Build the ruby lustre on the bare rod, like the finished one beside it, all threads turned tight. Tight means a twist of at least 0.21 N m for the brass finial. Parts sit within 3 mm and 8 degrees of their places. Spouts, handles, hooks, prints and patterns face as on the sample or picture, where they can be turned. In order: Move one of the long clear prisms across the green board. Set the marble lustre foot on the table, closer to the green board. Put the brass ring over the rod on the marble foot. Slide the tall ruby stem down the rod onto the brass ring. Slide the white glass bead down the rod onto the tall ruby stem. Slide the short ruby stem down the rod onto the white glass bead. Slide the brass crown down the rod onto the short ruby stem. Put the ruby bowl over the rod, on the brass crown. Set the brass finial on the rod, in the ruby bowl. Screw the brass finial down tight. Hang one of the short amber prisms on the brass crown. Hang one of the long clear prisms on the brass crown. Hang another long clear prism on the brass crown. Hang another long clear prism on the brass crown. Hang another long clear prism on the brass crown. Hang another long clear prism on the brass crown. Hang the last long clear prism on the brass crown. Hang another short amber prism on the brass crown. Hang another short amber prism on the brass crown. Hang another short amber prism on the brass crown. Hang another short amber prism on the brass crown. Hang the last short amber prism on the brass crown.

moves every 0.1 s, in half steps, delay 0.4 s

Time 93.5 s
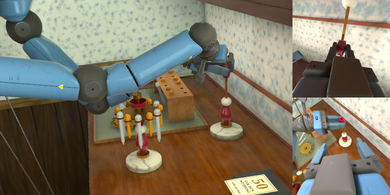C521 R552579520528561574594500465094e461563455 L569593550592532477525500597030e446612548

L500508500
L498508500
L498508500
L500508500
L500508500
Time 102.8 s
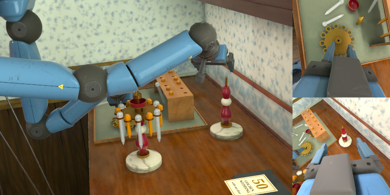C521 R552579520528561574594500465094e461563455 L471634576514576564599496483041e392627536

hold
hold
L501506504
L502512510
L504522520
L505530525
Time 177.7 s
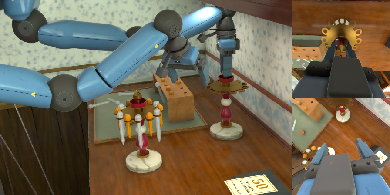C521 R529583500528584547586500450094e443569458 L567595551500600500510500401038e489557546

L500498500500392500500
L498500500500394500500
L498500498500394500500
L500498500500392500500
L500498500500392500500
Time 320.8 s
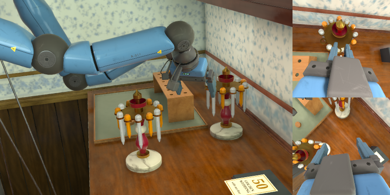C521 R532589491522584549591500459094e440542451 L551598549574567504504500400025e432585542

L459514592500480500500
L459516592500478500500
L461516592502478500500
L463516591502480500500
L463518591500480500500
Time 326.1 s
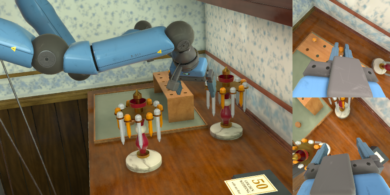C521 R532589491522584549591500459094e440542451 L531597630563567539553500415020e432582562

L539478408500516500500
L539478410500516500500
L539476410500516498500
L539476408498516498500
L539478410498516500500
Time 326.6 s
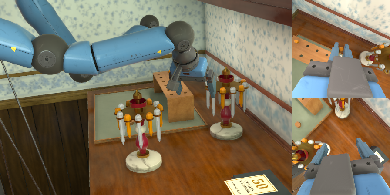C521 R532589491522584549591500459094e440542451 L541590605568567530540500409020e435582556

L536482415500514500500
L533486422500514500500
L526496436500512500500
L519504453500508500500
L511510473
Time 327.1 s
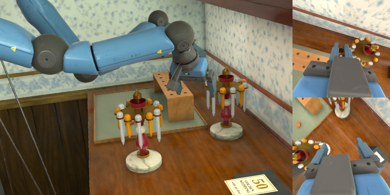C521 R532589491522584549591500459094e440542451 L552584580572567519526500404020e441580551

L505514487500502500500
L501514496
L500510500
L498504500
hold
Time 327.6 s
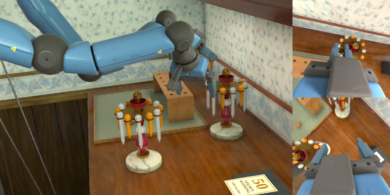C521 R532589491522584549591500459094e440542451 L559584565573567513518500402020e444579546

hold
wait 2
L500500500
L500504500
L500510500
L498518500
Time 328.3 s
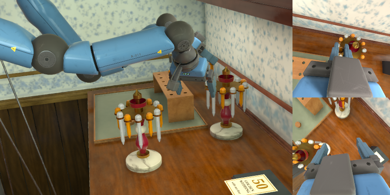C521 R532589491522584549591500459094e440542451 L559586564573567513517500402020e443579546

L498528500
L498540500
L500548500
L500550500
L500544500
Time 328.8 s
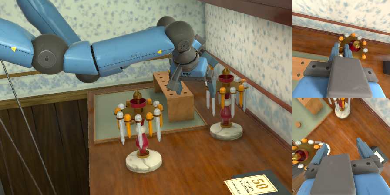C521 R532589491522584549591500459094e440542451 L559589564573567513517500402020e443580546

L498532500
L498518500
L500508500500500500510
L500500500500500500505
hold
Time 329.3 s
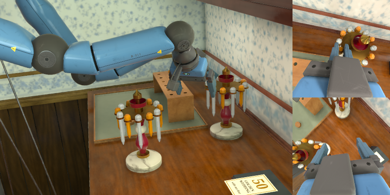C521 R532589491522584549591500459094e440542451 L559602564573567513517500402020e439581545

hold
hold
hold
hold
hold
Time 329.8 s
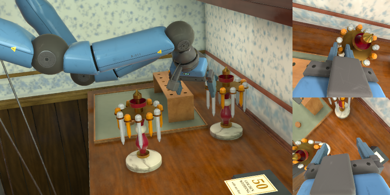C521 R532589491522584549591500459094e440542451 L559604564573567513517500402030e439582545

L496496499
L489490498
L480486504
L472484514500498500500
L463486530500492500500
L459490549500490500511
L459498572500486500500
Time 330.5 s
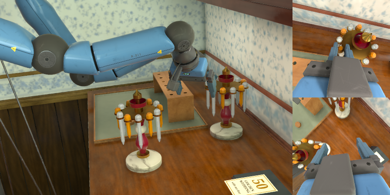C521 R532589491522584549591500459094e440542451 L557602564573567513517500402025e438582545

L461506588500484500500
L460514596500482500500
L459516600500480500500
L460516602500480500500
L460514602500480500500
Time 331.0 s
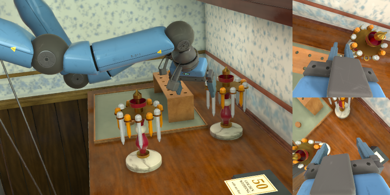C521 R532589491522584549591500459094e440542451 L547600577572567519526500404031e432585547

L459514600502480500500
L461516600502480500500
L461516602500480500500
L460514602500480500500
L460514602500480500500
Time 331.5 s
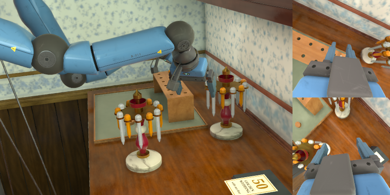C521 R532589491522584549591500459094e440542451 L536605606567567532544499410036e427585552

L459514600500480502500
L461514598502480502500
L460514594500482500500
L467510580500484500500
L474508562500488500500
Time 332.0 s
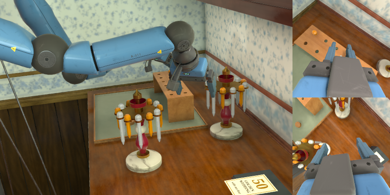C521 R532589491522584549591500459094e440542451 L525609634560567544560499420036e427584560

L482506542500492500500
L489504525500494500500
L494498509
L498498500
hold
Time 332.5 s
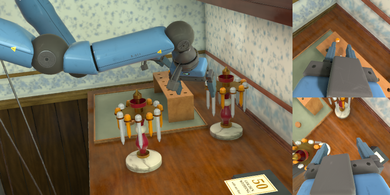C521 R532589491522584549591500459094e440542451 L516613656553567552570499429036e429581568

L500500500
hold
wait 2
L503504504
L508510509
L515518515
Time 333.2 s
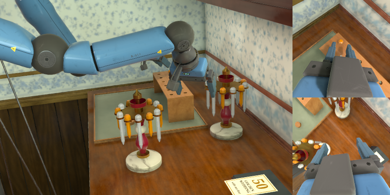C521 R532589491522584549591500459094e440542451 L515613658552567553572500430036e430580570

L521526522
L523528524
L521528522
L516522517
L511514512
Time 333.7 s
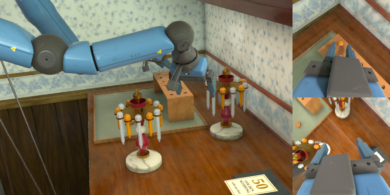C521 R532589491522584549591500459094e440542451 L518616661552567553572500430036e431579572

L506506507
L503504504
hold
hold
L500500500502500500472
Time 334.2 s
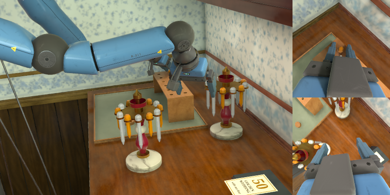C521 R532589491522584549591500459094e440542451 L523622666552567553572500430036e437574578

hold
hold
hold
hold
hold
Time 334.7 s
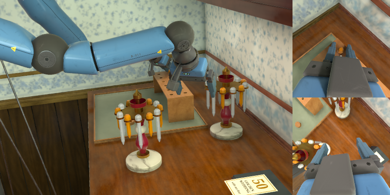C521 R532589491522584549591500459094e440542451 L523623666552567554572500430036e438573578

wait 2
L498492500
L498482500
L500468500
L500456500
L500440500
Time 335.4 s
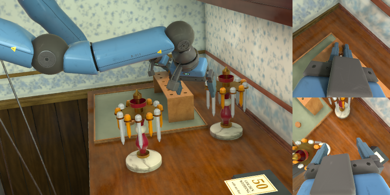C521 R532589491522584549591500459094e440542451 L523623666552567553572500430019e437573578

L500430498
L502428489500502500500
L504432479500504500500
L508442460500508500500
L512452440500510500500
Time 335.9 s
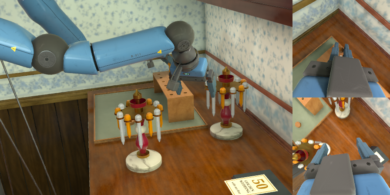C521 R532589491522584549591500459094e440542451 L523611666552567554572500430019e437574578

L517460421500514500500
L520470408500516500500
L523476401500516500500
L524480399500516502500
L526482397500516500500
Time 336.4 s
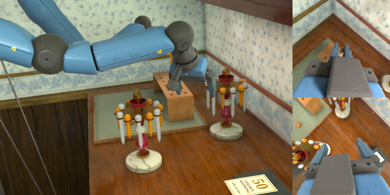C521 R532589491522584549591500459094e440542451 L525595655555567550567500426019e436576574

L526484397500516500500
L526484399500514500500
L526484399500514500500
L526484399500514500500
L526484397500514500500
